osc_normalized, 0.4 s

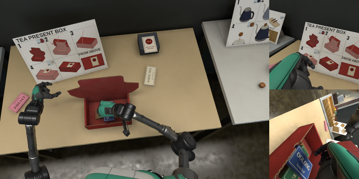R 534 44 881, 52 0 -85, -1 100 0, 50, tips 15 3 124, 15 90 125, 6 44 74, -10 40 66, -21 39 59. L 628 285 988, 47 -53 -70, -76 -65 -2, 33, tips 15 -13 125, 15 -80 125, 6 -43 74, -10 -40 66, -21 -39 60. Base. Camera 190 -62 1898, 39 -4 -92, -12 -99 0

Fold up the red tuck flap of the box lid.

[0.018, -0.020, 0.343, 0.215, -0.069, -0.159, 0.12, 0.003, 0.022, 0.000, 0.003, -0.027, 0.000, 0.000, -0.006, -0.001, 0.000, -0.001, 0.003, -0.003, 0.000, 0.005, 0.057, -0.084, -0.041, 0.000, 0.000, 0.000, 0.30, 0.000, 0.000, 0.000, 0.000, 0.000, 0.000, 0.000, 0.000, 0.000, 0.000, 0.000, 0.000, 0.000, 0.000, 0.000, 0.000, 0.000, 0.000]
